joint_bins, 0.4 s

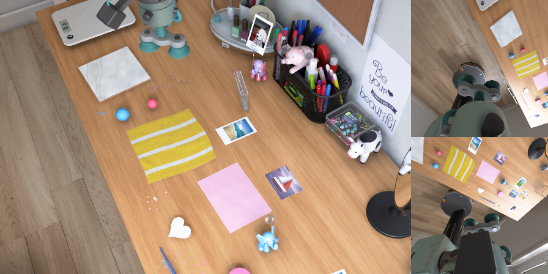R joints 158 1 -56 88 -57 -69 2, 438 -489 1191, 0 0 -100, 0 -100 0, 40. L joints 144 -15 39 67 42 -72 -1, 556 -31 1125, 0 0 -100, 0 -100 0, 40. Torso joints 605. Camera -65 -769 1707, 55 25 -79, 33 -94 -7

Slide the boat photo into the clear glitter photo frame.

119 128 121 129 127 139 112 255 127 127 127 127 128 127 128 255 128
